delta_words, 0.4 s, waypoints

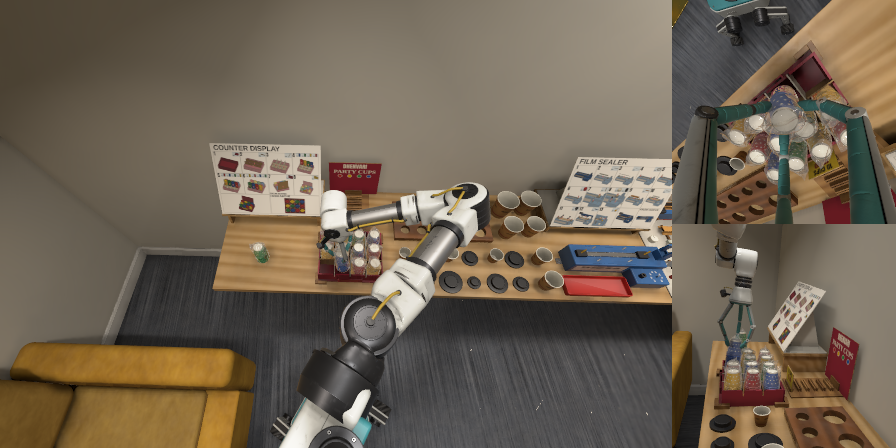R 16 1069 488, 9 99 -9, -32 12 94, 40, tips 0 -26 199, 23 13 199, -24 14 199. Base. Head -59 60. Camera 1217, 0 86 50, 100 0 0

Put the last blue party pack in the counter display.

R left 1 down 24 near 1 tipaway 3 tipleft 2 close 14t500510498i486492496m514492496
